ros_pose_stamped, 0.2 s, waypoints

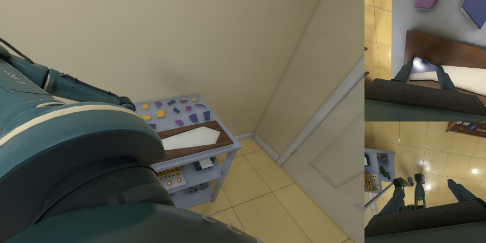R 320 -266 296, 0 0 -100, 0 -100 0, 110. L 163 501 35, 1 0 -100, 93 -37 1, 61. Base. Head 52 40. Camera 82 67 502, 48 60 -64, 78 -62 0
right_pose: {position: {x: 0.3198, y: -0.2662, z: 0.2960}, orientation: {x: -1.000, y: 0.000, z: 0.000, w: 0.001}}
right_gripper: {position: 0.1100}
left_pose: {position: {x: 0.1635, y: 0.5014, z: 0.0348}, orientation: {x: 0.826, y: 0.563, z: 0.004, w: 0.000}}
left_gripper: {position: 0.0608}
base: {forward: 0.0000, left: 0.0000, turn_left: 0.000}
head: {pan: 0.901, tilt: 0.699}

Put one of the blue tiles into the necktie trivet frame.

left_pose: {position: {x: 0.1628, y: 0.5030, z: 0.0322}, orientation: {x: 0.826, y: 0.563, z: 0.004, w: 0.000}}
left_gripper: {position: 0.0500}
